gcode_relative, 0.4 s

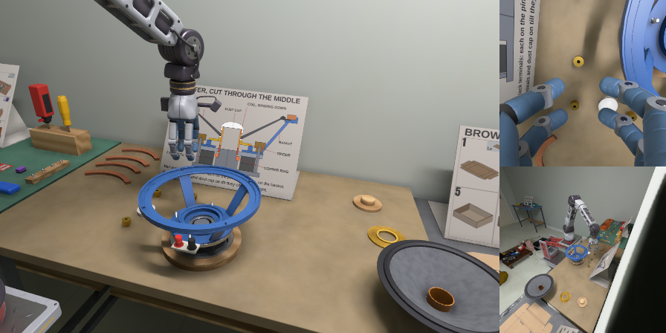R 784 -195 155, -1 0 -100, -97 -24 1, 34, tips 19 -25 147, 18 25 147, -18 24 147, -18 -25 147. Base. Camera 108 -533 488, 87 21 -45, 26 -96 5

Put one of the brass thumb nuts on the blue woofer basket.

G91 G1 X6.9 Y4.5 Z-65.1 A0.0 B-0.5 C-3.1 S33.9
